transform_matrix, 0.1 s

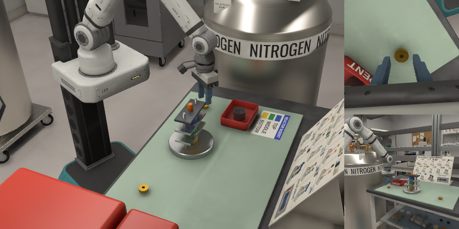R 558 155 55, -1 0 -100, -98 21 1, 40. Base. Camera 1519 -741 900, -65 50 -57, 64 77 -5
matrix: -0.215 -0.977 -0.010 0.558 -0.977 0.215 0.001 0.155 0.001 0.010 -1.000 0.055; gripper: 0.040
base: 0.000 0.000 0.000

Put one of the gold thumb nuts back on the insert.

matrix: -0.215 -0.977 -0.010 0.558 -0.977 0.215 0.002 0.155 0.001 0.010 -1.000 0.034
base: 0.000 0.000 -0.001
